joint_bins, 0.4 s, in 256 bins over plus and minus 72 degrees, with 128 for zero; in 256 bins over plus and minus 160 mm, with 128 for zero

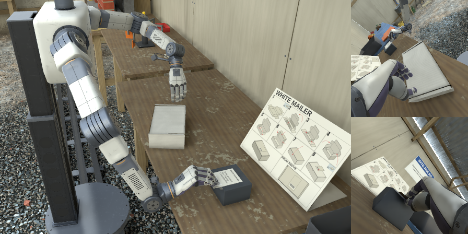R joints 35 63 -101 63 -90 -81 173, 520 -519 80, 94 -3 -35, 35 18 92, 0, tips 15 40 124, 21 53 126, 4 53 124, -12 49 122, -28 51 110. L joints 73 32 -93 95 98 -49 -41, 481 8 141, -1 0 -100, 9 100 0, 32, tips 15 -23 125, 21 -70 126, 4 -71 125, -12 -71 122, -27 -73 109. Torso joints 762. Base. Camera 227 -1377 883, 16 84 -52, 98 -18 1

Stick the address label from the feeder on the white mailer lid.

130 136 129 139 127 130 125 0 128 128 128 128 128 128 128 128 128 128 128 128 128 128 128 128 128 128 128 128 128 128 85 128 128 128 128 128 128 128 128 128 128 128 128 128 128 128 128 128 128 128
